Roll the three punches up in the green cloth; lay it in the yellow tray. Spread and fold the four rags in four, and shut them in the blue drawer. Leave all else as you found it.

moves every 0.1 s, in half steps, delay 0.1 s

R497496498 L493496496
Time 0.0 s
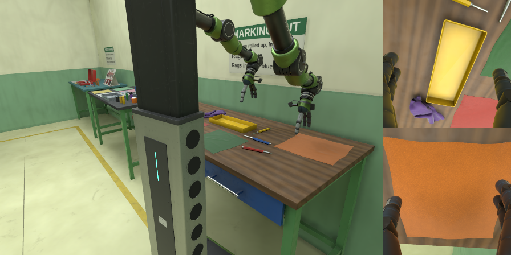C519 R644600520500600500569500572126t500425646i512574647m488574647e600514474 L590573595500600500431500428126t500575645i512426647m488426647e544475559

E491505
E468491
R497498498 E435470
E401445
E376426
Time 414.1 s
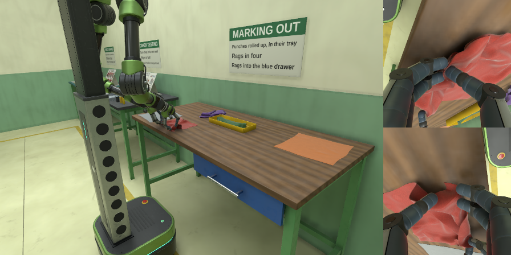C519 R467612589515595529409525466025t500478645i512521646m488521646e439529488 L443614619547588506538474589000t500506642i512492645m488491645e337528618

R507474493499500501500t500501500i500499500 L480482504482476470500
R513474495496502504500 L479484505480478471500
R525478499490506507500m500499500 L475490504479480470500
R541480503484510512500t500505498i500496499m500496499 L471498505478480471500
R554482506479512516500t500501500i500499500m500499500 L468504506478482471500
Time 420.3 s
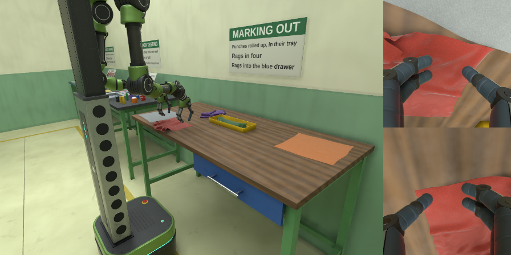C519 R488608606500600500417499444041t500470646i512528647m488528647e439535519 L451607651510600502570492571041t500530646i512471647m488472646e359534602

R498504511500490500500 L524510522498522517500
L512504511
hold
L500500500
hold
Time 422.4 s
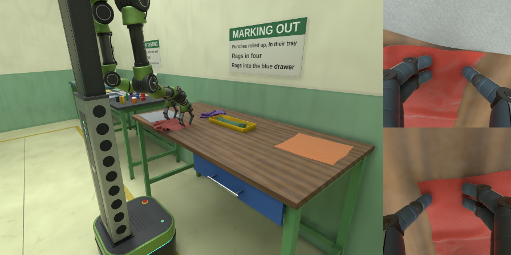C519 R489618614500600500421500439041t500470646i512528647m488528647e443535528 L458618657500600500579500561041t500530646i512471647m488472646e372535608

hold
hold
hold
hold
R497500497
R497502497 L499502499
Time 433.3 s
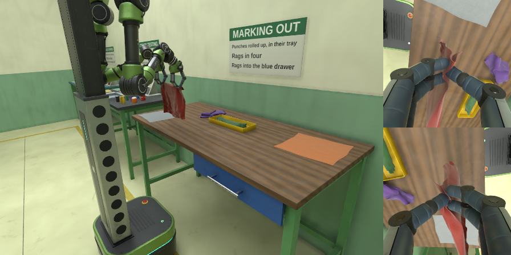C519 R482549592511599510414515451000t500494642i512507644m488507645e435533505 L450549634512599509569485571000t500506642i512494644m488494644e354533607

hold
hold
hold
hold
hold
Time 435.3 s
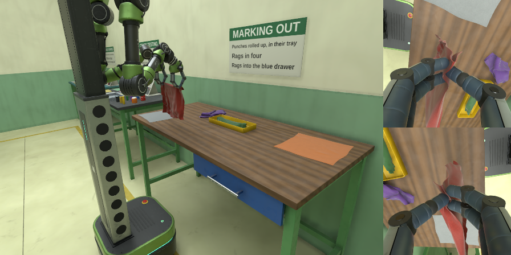C519 R482549593511599510414515451000t500494642i512507644m488507645e435533505 L450549634512599509569485571000t500506642i512494644m488494644e354533607

hold
hold
hold
hold
hold
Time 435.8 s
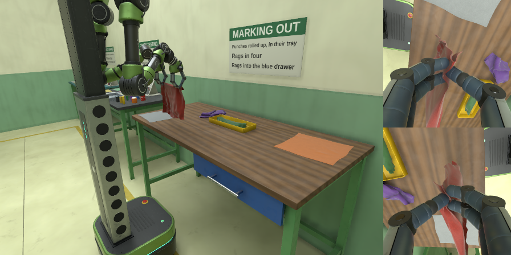C519 R482549593511599510414515451000t500494642i512507644m488507645e435533505 L450549634512599509569485571000t500506642i512494644m488494644e354533607

hold
R493506493 L491506495
R484516485 L482516487
R474530478 L472528480
R468540476 L468540476
R474554481 L475552480
R487562491 L488562492
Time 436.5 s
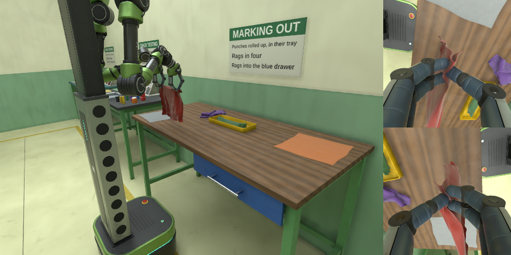C519 R478555589511599510414515451000t500494642i512507644m488507645e433532498 L446555631512599509569485571000t500506642i512494644m488494644e346531607

R507566504 L506566505
R522566515 L520564516
R534562523 L532562524
R539560528 L538560530
R541558529 L540558531
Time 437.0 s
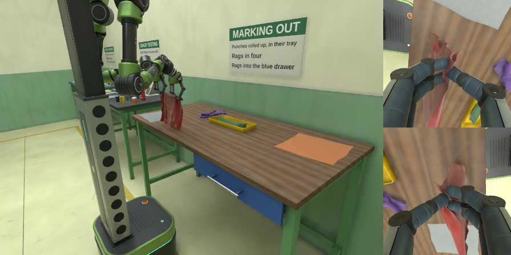C519 R482568592511599509414514451000t500494642i512507644m488507645e432532498 L449568634511599509569486571000t500506642i512494644m488494644e347531606

R541558529 L541556532
R541556529 L540556531
R542556531500500500500 L541556532
R542556531499500501500 L541556532499500501500
R542556531 L541556532
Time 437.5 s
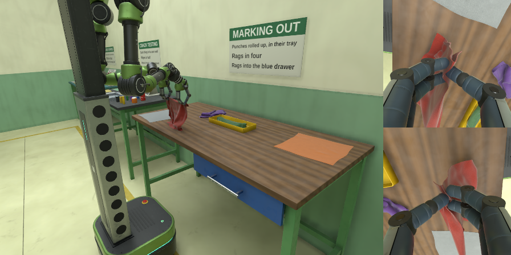C519 R490579599511599509414514451000t500494642i512507644m488507645e434533506 L458579640511599509569486571000t500506642i512494644m488494644e355533606

R542556531499500501500 L541556532
R542554531499500501500 L541556532499500501500
R541556529497500503500 L541554532499500501500
R541554529497500503500 L541554532497500503500
R541554529497500503500 L540554531497500503500
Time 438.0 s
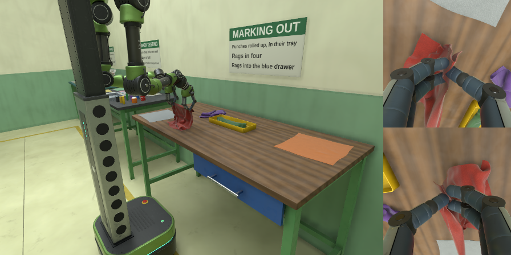C519 R498591605509599507414511451000t500494642i512507644m488507645e438535516 L466591647510599507569488571000t500506642i512494644m488494644e365535607

R542554531497500503500 L541554532496500504500
R541556529496500504500 L541554532496500504500
R542556531496500504500 L541556532496500504500
R542556531496500504500 L541556532497498506500
R542554531497500506500 L541554532497498506500
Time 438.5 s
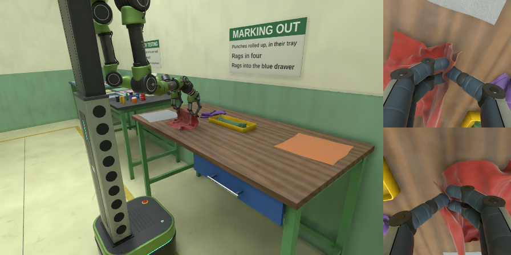C519 R507602612506600504414507450000t500494642i512507644m488507645e444535527 L474602653506600504569493572000t500506642i512494644m488494644e378535611

R542554531496500507500 L541554532496500507500
R544554529496500507500 L540554531495500506500
R539552528495500506500 L538552530495500506500
R536550525495500506500 L535550527495500506500
R526542519 L526542519
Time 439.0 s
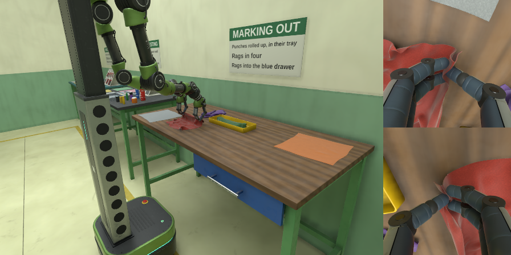C519 R515613618501600501413501450000t500494642i512507644m488507645e453532540 L483613660501600501569498572000t500506642i512494644m488494644e392533616

R517536511 L516536512
R507526504 L507526507
R503518500 L500520503
R500510500 L499512501
hold
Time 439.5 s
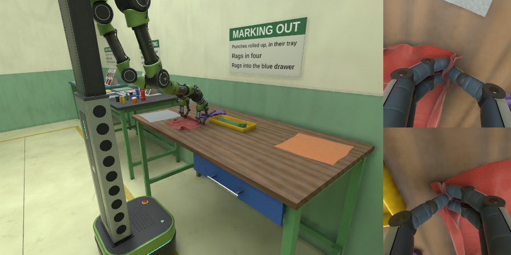C519 R517619619500600500413500450000t500494642i512507644m488507645e456531544 L485618661501600500569500572000t500506642i512494644m488494644e397531619

hold
hold
hold
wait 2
R500502497
Rt500514493 L497502500t500486493
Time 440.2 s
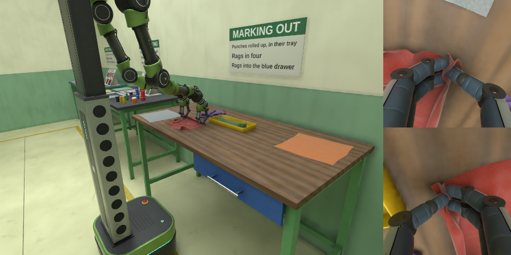C519 R517619620500600500413500450000t500494642i512507644m488507645e456531545 L485619661501600500569500572000t500506642i512494644m488494644e398531619

Rt500510496i500492497m500492497 Lt500491496i500507497m500507497
R500502500t500499500i500501500m500501500 L499502501t500501501i500498501m500498501
Rt500492503i500506502m500507502 Lt500509503i500492502m500492502
R503500500t500489503i500508502m500509502 L499500501t500511503i500490502m500490502
Rt500488503i500510502m500510502 L501500501t500512503i500489502m500489502
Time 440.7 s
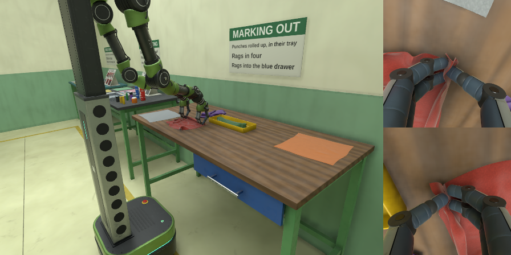C519 R518619620500600500413500450002t500490644i512510645m488510645e457531545 L485619662501600500570500572002t500510644i512491645m488491645e398531619

R501502499t500489502i500510502m500510502 Lt500511502i500490501
R500502500t500490501i500510501m500509501 L501500501t500510502i500491501m500493501
R501502501t500490501i500510501m500509501 Lt500510501i500491501m500492501
Rm500508500 L501502501t500508501i500493501m500493500
R501504501t500493500i500508501m500508500 Lt500508500i500493500m500493500
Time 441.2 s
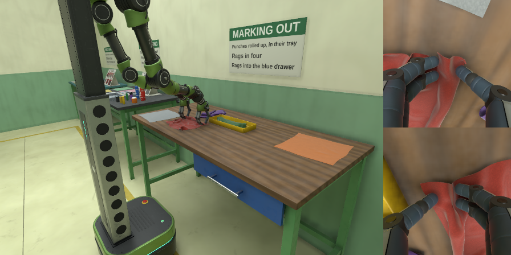C519 R518619620500600500413500450028t500476646i512521646m488521647e457530546 L486619662501600500569499572027t500523646i512478647m488479647e399531620

Rt500496500 L500502500t500505500
R500504500m500503500 L500502500t500505500i500494500
Rt500503500i500500501m500498500 L501502501t500502500i500497500m500499500
R500504500t500505499i500497500 Lt500495499i500504499m500504499
R501504499t500508498i500494499m500494499 L501502501t500490498i500508499m500507499
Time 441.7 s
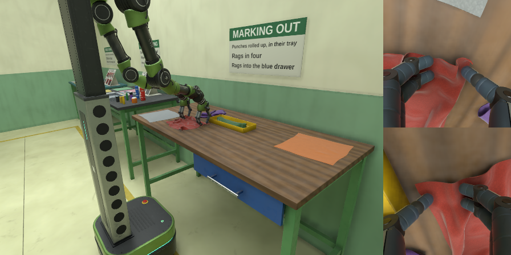C519 R519619621500600500413500450034t500473646i512524646m488525646e458530546 L486619663501600500569500572038t500529645i512473646m488474647e400530620

Rt500508498i500494499m500494499 Lt500489497i500509498m500508498
R503502500t500503499i500497499m500497499 L501500501t500495498i500504499m500503499
Rt500496501i500504501m500503501 L501500501t500504501i500497501m500497501
Rt500492501i500507501m500506501 Lt500509503i500493502m500492502
Rt500492501i500508501m500506501 Li500493502m500492502
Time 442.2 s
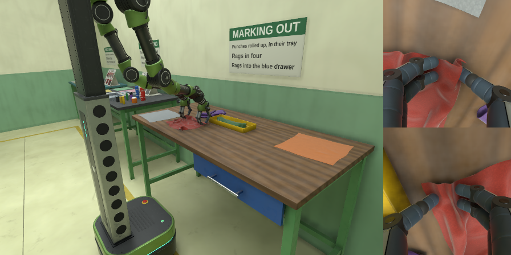C519 R520619621500600500413500450026t500478644i512520645m488522646e458530547 L487619664500600500569500572025t500521644i512479645m488480645e400530620

R499502499t500494501i500508501m500506501 Lt500506501i500493501m500492501
Rt500496501m500506501 Li500495501
Ri500506502 Lt500504500m500495500
hold
Li500497500
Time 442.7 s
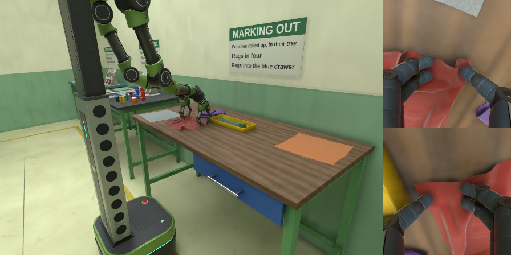C519 R520619621500600500413500450040t500471646i512527646m488528646e458530547 L487619664501600500570500572041t500529645i512473647m488471646e400530620

Li500499500m500499500
Rt500501500i500502501m500501501 Lt500496499i500503499m500503499
R497502497t500505499i500498500m500497500 Lt500492498i500506499m500506499
R497498497t500507498i500496499m500496499 L497496497t500489498i500508499m500508499
R497490497m500496499 L499488499t500492498
R497480497t500502500i500497500 L499478499t500497500
R497470497t500502500i500497500m500497500 L497468497t500498500i500504500m500504500
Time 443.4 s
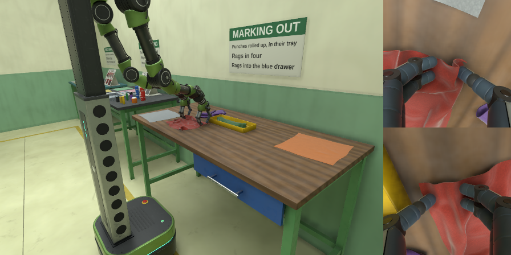C519 R520619621500600500413500450030t500477644i512524646m488525646e458530546 L487618663500600500570500572024t500519643i512480645m488478645e399531620

R491464492t500507498i500493499m500493499 L491464495t500498500
R488468489t500499501i500499501m500499501 L487468493t500504502i500497501m500498501
R490478491t500502500i500498500m500498500 L488478495t500505502m500497501
R494488495t500496502i500503501m500502501
hold
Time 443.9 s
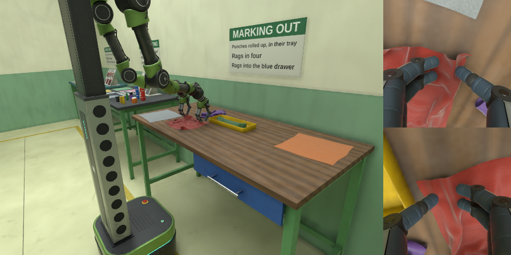C519 R519613619500600500413500450025t500479644i512521646m488521646e456531543 L485613663501600500569500572027t500522645i512479646m488478646e396532619

hold
hold
R487496491t500504500i500496500m500496500 L513500504500494500500t500496500i500504500m500504500
R469492480i500491500m500491500 L526502507500488500500t500491500i500510500m500511500
R449486467t500505500i500494500m500495500 L534508510500484500500t500497500i500501500m500502500
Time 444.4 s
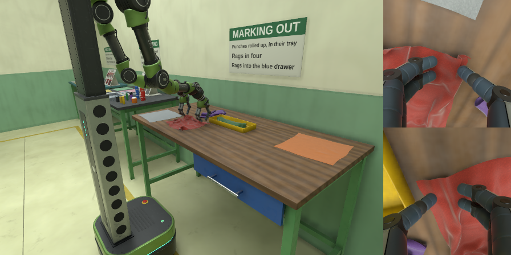C519 R518613619500600500413500450025t500478645i512521646m488521646e454532542 L486613663500600500568500573025t500522645i512480646m488479646e398531619

R433482458t500505500i500495500m500495500 L533514509500484500500t500490497i500507498m500507498
R423482451t500504500i500496500m500496500 L523520508t500496500i500504500m500504500
R418486447500502500500t500505500 L510524504t500493498i500506499m500506499
R418494444500504500500t500503499m500498499 L501522501t500501501i500500501m500500501
R418502444500508500500t500508497i500494498m500494498 L500518500t500498500i500502500m500502500
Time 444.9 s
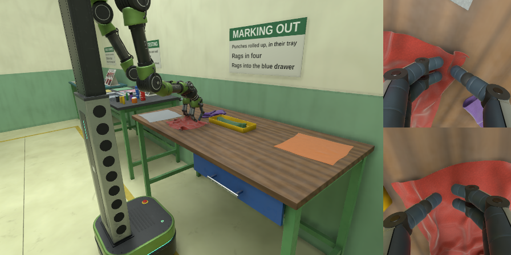C519 R505610610500600500413500450010t500485645i512513646m488513646e444535528 L491617665500600500562500578007t500512644i512488646m488488646e405528622

R420508443500510500500t500502500i500499500m500498500 Lt500492497i500506498m500506498
R420512443500510500500t500505498i500496498m500496499 L499506499t500489496i500508497m500508497
R420514443500510500500t500496502i500502501m500502501
R424516444499510501500t500497501 Lt500497499i500503499m500503499
R440518456499508501500t500497502 Lt500502501i500500501m500500501
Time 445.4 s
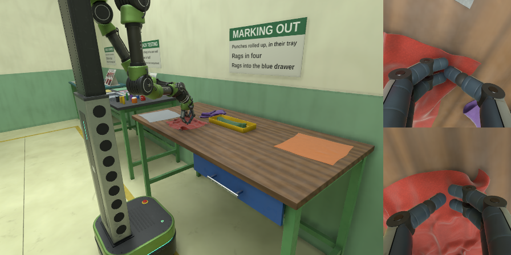C519 R489612599500600500410501456004t500489644i512510646m488510646e437535514 L491619665500600500562500578000t500504641i512494644m488493644e406528622

R458522469500506500500 Lt500504502i500498501m500499501
R475524483 Lt500504502i500498501m500498501
R487526491500502500500 Lt500504502i500497501m500498501
R494524497 Lt500503502m500497502
R499520499 Li500498501
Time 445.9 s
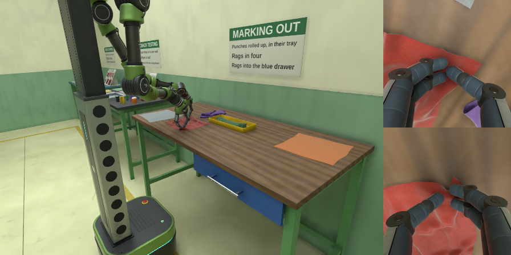C519 R482616594500600500409500459008t500487646i512512646m488512646e436534510 L491619665500600500562500578000t500508644i512491645m488492645e406528622

Lt500502501i500498501
Li500499501
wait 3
R497500500
hold
hold
R497498500
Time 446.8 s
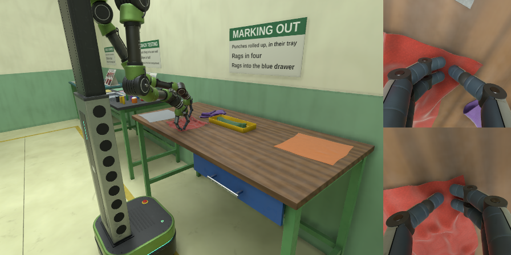C519 R482619594500600500409500459008t500487646i512512646m488512646e436534511 L491619665500600500562500578004t500510645i512489646m488490647e406528622

Lm500499500
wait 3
R499502499 L499500499
L499502499
R499504499
R497502497 L499504501
R495502493
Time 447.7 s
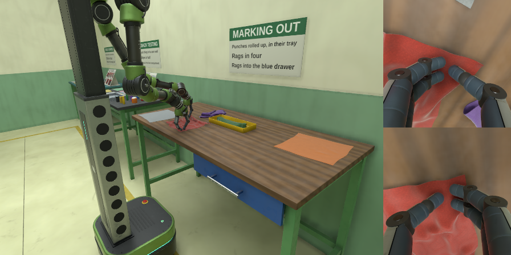C519 R482619594500600500409500459008t500487646i512512646m488512646e436534511 L491619665500600500562500578004t500510645i512489646m488489647e407528622

R492504488 L496502504
R491502481 L495502506
R489502476 L493502507
R487502472 L493502507
R486502471 L493502507
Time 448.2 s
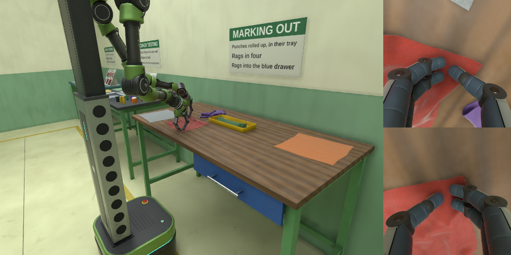C519 R481619591500600500409500459007t500487646i512511646m488512646e435534508 L491619666500600500562500578004t500510645i512490646m488489646e407528623

R486502471 L493502507
R486502474m500501501 L493500507
R489502476i500502501 L493502507
R491502483
R494504489
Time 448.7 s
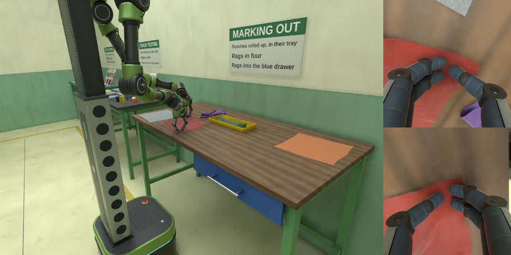C519 R479619587500600500409500459007t500487646i512511646m488511646e434533504 L490619667500600500562500578004t500510645i512490646m488489646e406528623

hold
Rm500502501
Rt500500499m500503501
hold
Ri500503501
R497498494i500503502 L496498499
R498490496m500504502 L496488499
R501478499 L494476497
